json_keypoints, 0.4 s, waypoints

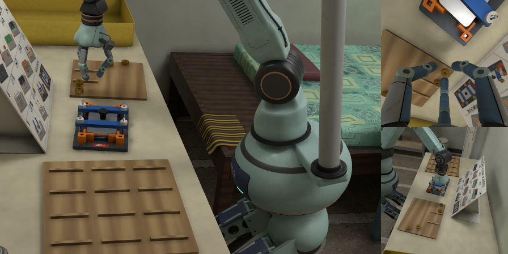R 432 -246 94, 0 0 -100, 100 -4 0, 33, tips 0 -25 147, 21 12 147, -21 12 147. Base. Camera 607 1414 837, -25 -85 -47, -97 23 11
{"arm": {"points": [431.8, -245.7, 214.5, 405.4, -244.5, 94.5, 458.3, -246.6, 94.5], "thumb": [0.0, -24.9, 147.0], "index": [21.5, 12.1, 147.0], "middle": [-20.7, 11.6, 146.8]}, "base": [0.0, 0.0, 0.000]}

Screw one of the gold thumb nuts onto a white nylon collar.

{"arm": {"points": [457.8, -286.6, 183.6, 435.2, -301.2, 63.7, 480.0, -273.7, 63.4], "thumb": [0.0, -25.2, 147.0], "index": [22.5, 12.8, 147.2], "middle": [-20.3, 12.3, 146.4]}}
